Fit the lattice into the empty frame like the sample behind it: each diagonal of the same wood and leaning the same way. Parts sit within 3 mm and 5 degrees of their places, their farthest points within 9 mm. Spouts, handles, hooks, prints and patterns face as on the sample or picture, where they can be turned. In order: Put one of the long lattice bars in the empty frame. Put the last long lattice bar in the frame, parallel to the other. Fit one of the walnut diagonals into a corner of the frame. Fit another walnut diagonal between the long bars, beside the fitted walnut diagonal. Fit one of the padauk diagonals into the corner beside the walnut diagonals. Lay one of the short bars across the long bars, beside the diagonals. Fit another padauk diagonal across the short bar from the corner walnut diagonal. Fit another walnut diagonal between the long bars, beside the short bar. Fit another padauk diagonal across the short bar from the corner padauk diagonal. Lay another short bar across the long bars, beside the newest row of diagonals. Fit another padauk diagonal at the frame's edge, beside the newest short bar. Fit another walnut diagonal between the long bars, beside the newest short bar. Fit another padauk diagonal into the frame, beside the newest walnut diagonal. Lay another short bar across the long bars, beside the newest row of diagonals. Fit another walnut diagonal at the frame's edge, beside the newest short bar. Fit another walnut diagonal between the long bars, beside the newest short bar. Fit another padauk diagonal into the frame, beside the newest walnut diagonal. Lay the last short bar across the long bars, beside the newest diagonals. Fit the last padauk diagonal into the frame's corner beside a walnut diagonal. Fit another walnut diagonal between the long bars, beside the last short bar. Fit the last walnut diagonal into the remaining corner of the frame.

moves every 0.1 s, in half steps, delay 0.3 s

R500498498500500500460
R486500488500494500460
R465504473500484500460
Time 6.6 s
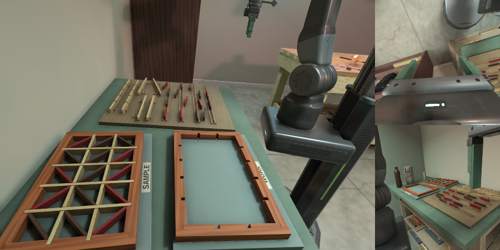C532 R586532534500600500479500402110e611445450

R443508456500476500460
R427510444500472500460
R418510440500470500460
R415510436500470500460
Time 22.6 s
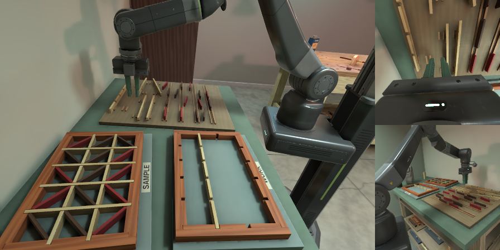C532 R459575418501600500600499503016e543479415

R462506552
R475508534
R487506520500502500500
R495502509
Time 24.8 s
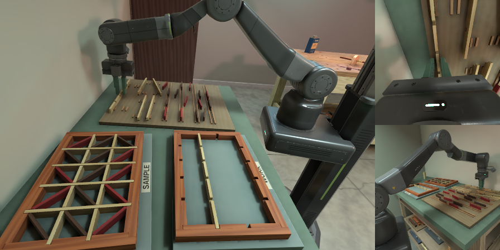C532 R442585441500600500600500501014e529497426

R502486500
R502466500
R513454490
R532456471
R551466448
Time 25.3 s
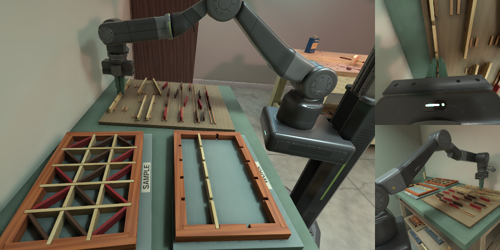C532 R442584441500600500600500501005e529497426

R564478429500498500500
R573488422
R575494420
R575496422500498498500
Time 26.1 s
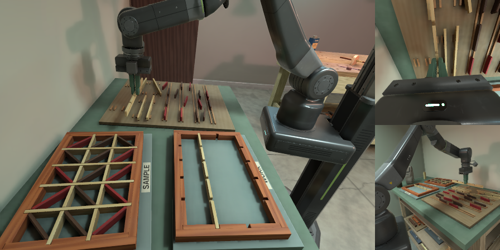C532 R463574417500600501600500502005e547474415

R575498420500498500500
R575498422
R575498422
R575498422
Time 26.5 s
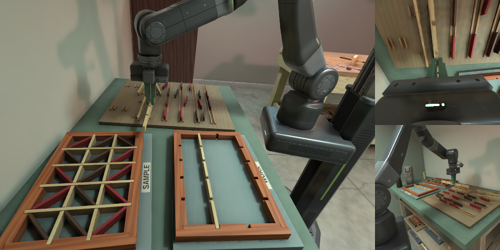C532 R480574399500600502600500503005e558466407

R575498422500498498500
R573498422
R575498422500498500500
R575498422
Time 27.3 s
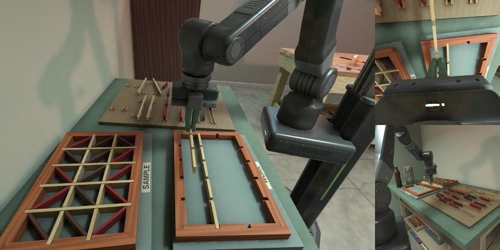C532 R512574363499600502600500505005e578458393

R556508441
R540512459
R525510476
R514506488
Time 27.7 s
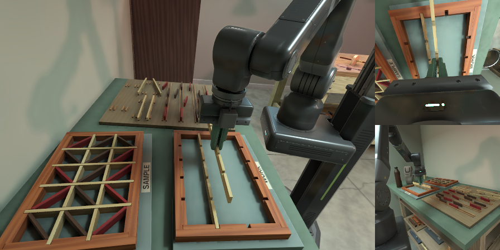C532 R528575346499600503600501506005e587457387

hold
hold
hold
hold
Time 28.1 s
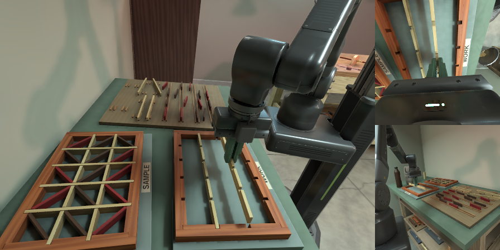C532 R534577340499600503600500506005e589458383

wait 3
R500506502
R501514504
R501514504
R500510502
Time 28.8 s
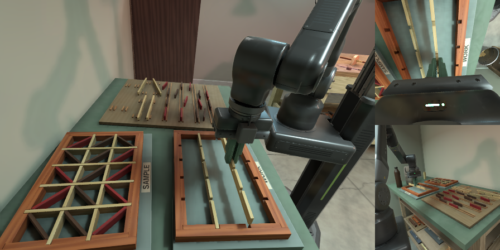C532 R534577339500600502600500506005e589458383

R502506500
R502504498
R502506498
R502508500500500500500
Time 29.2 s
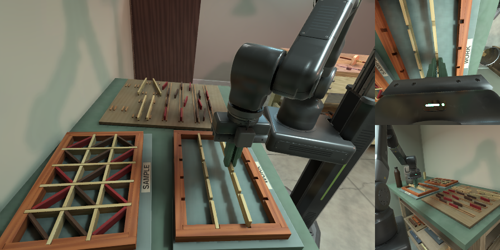C532 R534580340500600501600500506005e588459382

R500510502498500498500
R501512504496500499500
R501516504498500500500
R500518502
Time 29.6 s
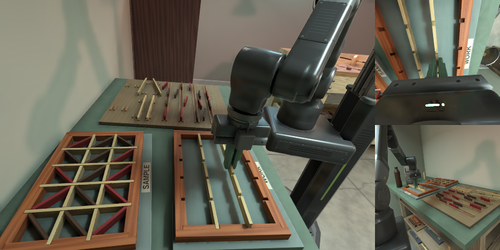C532 R534582339500600501600500506005e587460381

R500518502
R500516502
R502510502
R502510502
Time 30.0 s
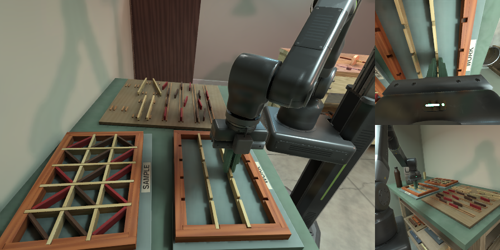C532 R534585339500600500600500506005e586461380

hold
hold
R500506502
R500500502500500500511
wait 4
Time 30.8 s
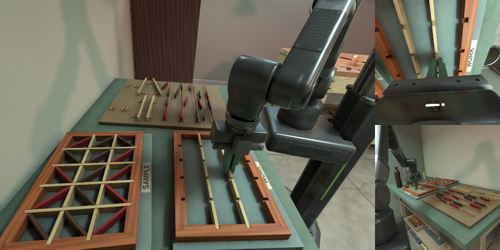C532 R534585339500600500600500506005e586461380

hold
R502494502
R502476502
R501458506
R494456525
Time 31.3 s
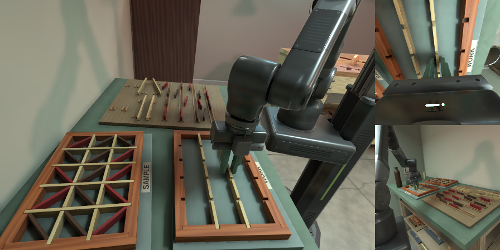C532 R534585339500600500600500506016e586461380

R488466550500502500500
R481478576500504500500
R477486590
R476494597500502500500
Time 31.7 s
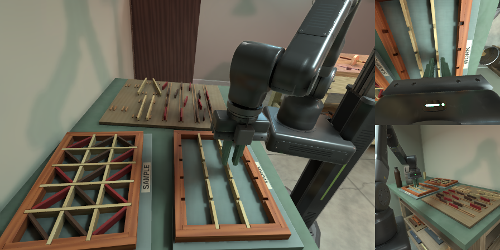C532 R534578341500600500600500506016e588458384

R476498597500504500500
R476498597500504500500
R476498597
R476500597500502500500
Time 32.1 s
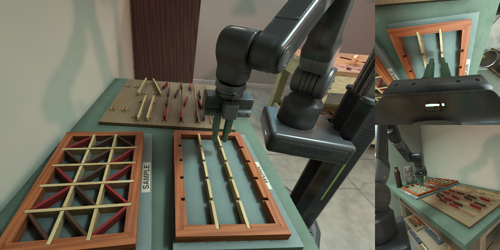C532 R529575360500600500600500504016e588454395

R476500597502504500500
R476500597
R478502592500502502500
R482506580500502502500
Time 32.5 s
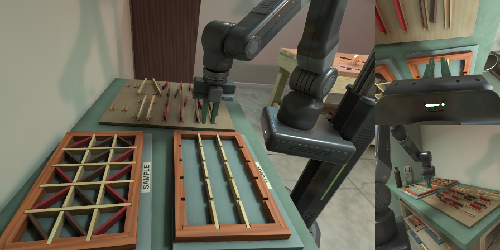C532 R523575381500600499600500502016e586452404

R485508563502502500500
R490508542502502500500
R496506525
hold
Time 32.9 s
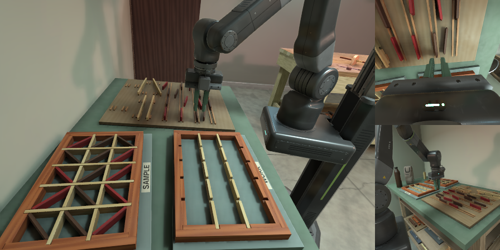C532 R518576401500600499600500500016e583451411

R500500502
hold
hold
R506514501500498500500
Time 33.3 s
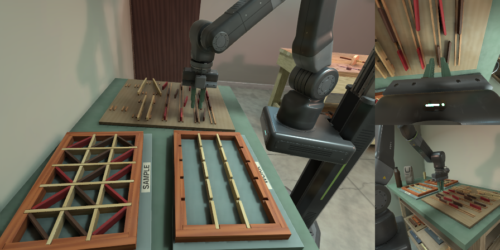C532 R517577407500600500600500499016e581452413

R509530503
R506534501500498500500
R504530501
R504518501
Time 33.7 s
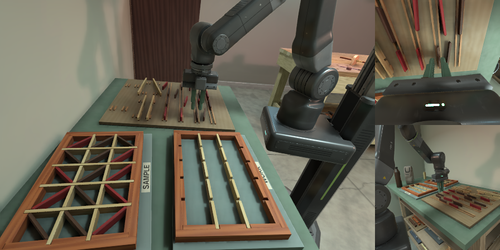C532 R517580407500600500600500500016e580452413

hold
hold
R502498500500500500484
hold
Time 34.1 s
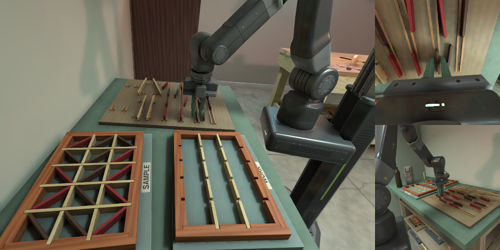C532 R518585407500600500600500501016e576455411

hold
hold
R500498502
hold
R500494502
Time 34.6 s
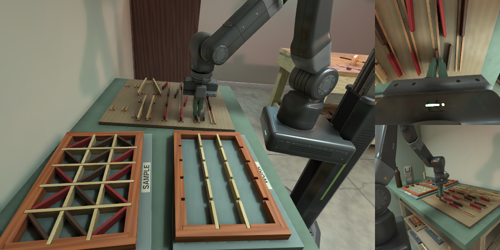C532 R518585407501600500600499501005e576455411

R500476500
R501458496498500502500
R502456473498492502500
R502462447500484500500
R498474421500482500500
R498484405500480500500
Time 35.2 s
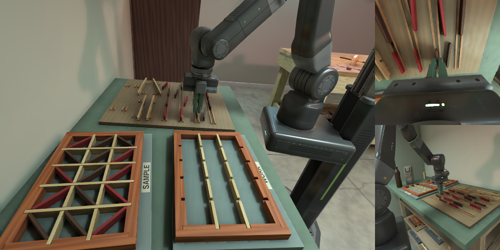C532 R518580407500600500600500501005e579453412

R498492397500478500500
R498496397500478500500
R498498397498478500500
R498500397498478498500
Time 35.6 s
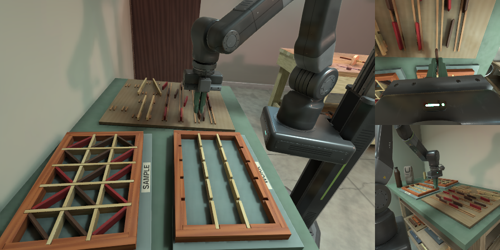C532 R517574391500600500599500514005e583452407

R498500397498480498500
R499500399498480500500
R499498399498478500500
R499498399500478500500
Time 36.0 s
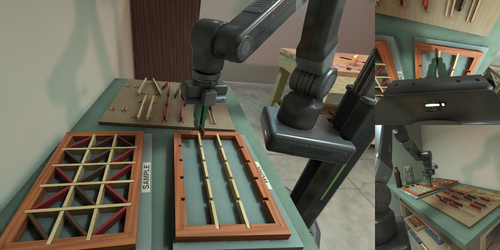C532 R516574367500600501595500531005e581456396

R496498397500478500500
R496500397498478500500
R499502399498480500500
R499504403498480500500
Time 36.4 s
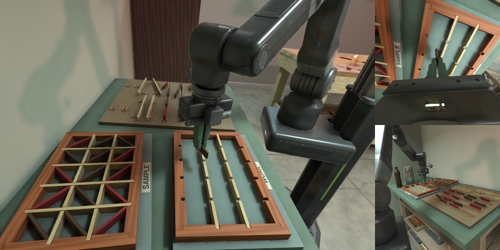C532 R516574344500600501589499546005e579462385

R499508417498480500500
R500510435498482500500
R500510458498488500500
R500508476500494500500
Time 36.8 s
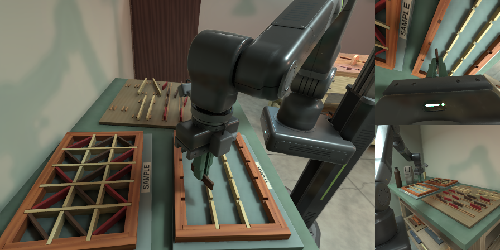C532 R515575321500600500580499560005e577470372

R500504490
hold
hold
hold
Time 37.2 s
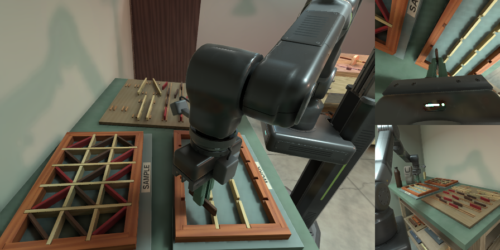C532 R515577311500600500574500567005e576476366

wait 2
R500518502
R498534502
R500536500
R504526497
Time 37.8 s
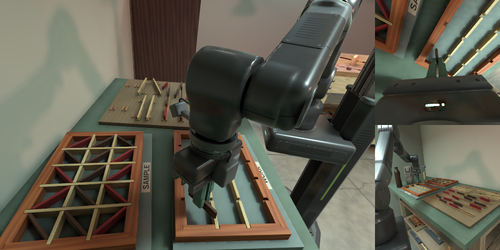C532 R515578310500600500574500567005e576476365

R506514497498496502500
R501504496500492502500
R499500496500486500500
R497500496500482500500
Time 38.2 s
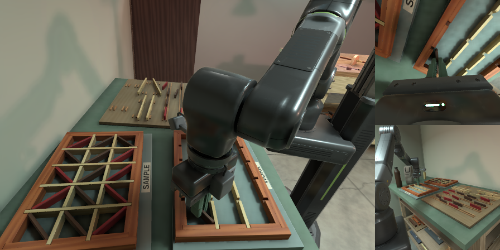C532 R515585310500600500574499567005e574479363

R498502498500488500500
R500504500
hold
hold
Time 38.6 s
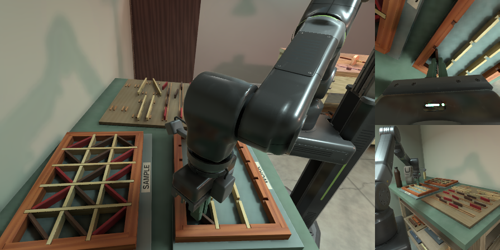C532 R514585309500600500567500574005e574480362

R500502502
R500500502500502500511
hold
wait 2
R502494502
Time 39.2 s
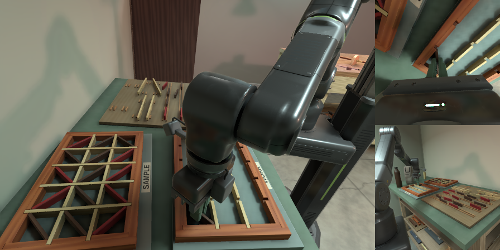C532 R514585309500600500566500575005e574480362

R502474502
R503456506
R505456530500508500500
R507466558500518500500
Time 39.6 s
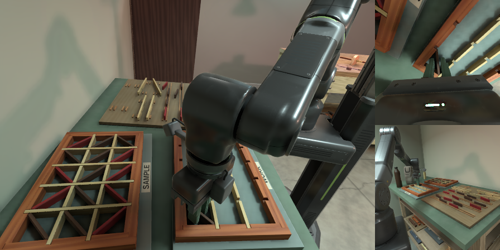C532 R514585309500600500566500575016e574480362

R509476584498526500500
R512486601500528500500
R513492609500528500500
R513496609500528500500
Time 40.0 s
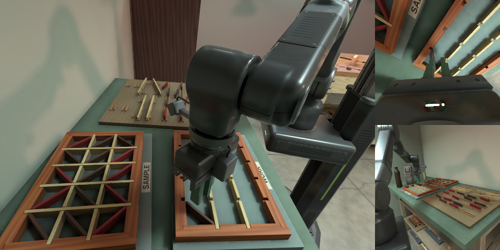C532 R515576317500600500573500569016e577470372

R513498609500528500500
R512498607502528500500
R512498607502528500500
R513498609500528500500
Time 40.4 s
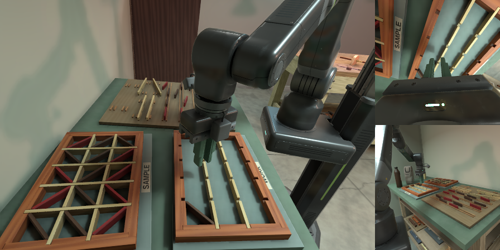C532 R517575338500600499585500553016e580463382

R513498609500528500500
R513500609502526500500
R510500608502526500500
R512500607500528500500
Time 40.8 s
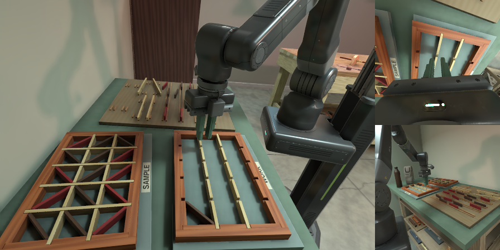C532 R520575362500600499594500534016e583456394

R513500609500528500500
R512502607502528500500
R510506590502526500500
R509508569502522500500
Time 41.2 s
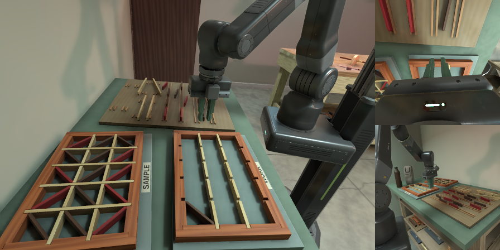C532 R522575386500600499599500513016e585452406

R507508547502516500500
R502506528
R502504514500502500500
hold
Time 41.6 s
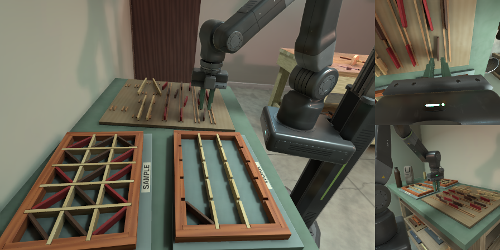C532 R524577406500600500600500494016e586450413

hold
hold
hold
R502514500500504502500
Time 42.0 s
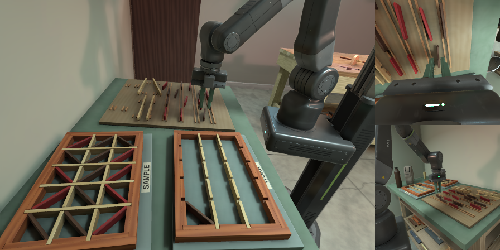C532 R524578409500600500600500490016e586450415

R504530499500506500500
R504534499500504500500
R502528502
R502516502
hold
